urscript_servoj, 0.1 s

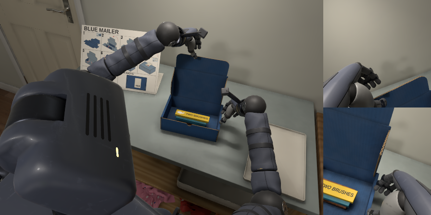R joints 49 24 -30 78 45 -73 31, 680 -155 890, -4 38 -92, 100 1 -4, 43, tips 14 18 124, 21 75 125, 4 76 125, -13 77 122, -28 78 109. L joints 85 12 -58 71 35 -71 60, 745 11 1125, 36 -27 -89, -93 -11 -34, 33, tips 15 -23 125, 20 -71 126, 4 -71 125, -13 -71 121, -28 -74 110. Torso joints 644. Base. Camera -59 -184 1601, 67 28 -69, 40 -92 1
servoj([0.8614, 0.4129, -0.5223, 1.3698, 0.7804, -1.2766, 0.5410]) # right
rq_move(141) # right
set_thumb([0.014, 0.018, 0.124]) # right
set_index([0.021, 0.075, 0.125]) # right
set_middle([0.004, 0.076, 0.125]) # right
set_ring([-0.013, 0.077, 0.122]) # right
set_little([-0.028, 0.078, 0.109]) # right
servoj([1.4752, 0.2099, -1.0133, 1.2306, 0.6057, -1.2333, 1.0468]) # left
rq_move(166) # left
set_thumb([0.015, -0.023, 0.125]) # left
set_index([0.020, -0.071, 0.126]) # left
set_middle([0.004, -0.071, 0.125]) # left
set_ring([-0.013, -0.071, 0.121]) # left
set_little([-0.028, -0.074, 0.110]) # left
set_torso([0.644])
set_base([0.000, 0.000, 0.0000])

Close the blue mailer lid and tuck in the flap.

servoj([0.8566, 0.4079, -0.5285, 1.3581, 0.7757, -1.2697, 0.5374]) # right
rq_move(143) # right
set_thumb([0.013, 0.020, 0.124]) # right
set_index([0.021, 0.078, 0.126]) # right
set_ring([-0.013, 0.078, 0.122]) # right
servoj([1.4756, 0.2068, -1.0134, 1.2197, 0.6073, -1.2274, 1.0422]) # left
rq_move(167) # left
set_thumb([0.015, -0.023, 0.124]) # left
set_ring([-0.013, -0.072, 0.121]) # left
set_base([0.000, 0.000, 0.0001])
